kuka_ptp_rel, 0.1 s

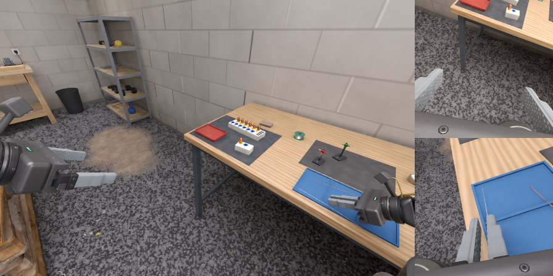R joints 81 126 -108 125 -15 10 -110, 308 -560 867, 78 24 -58, 29 -96 0, 10. L joints 109 43 -71 134 -65 -2 -45, 472 95 1102, 45 -62 -64, -82 -57 -2, 110. Torso joints 628. Base. Camera 133 -33 1345, 78 -31 -54, -37 -93 0

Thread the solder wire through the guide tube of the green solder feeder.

R: PTP_REL {A1 -0.17, A2 -0.39, A3 0.20, A4 -0.25, A5 -0.28, A6 0.03, A7 0.38}
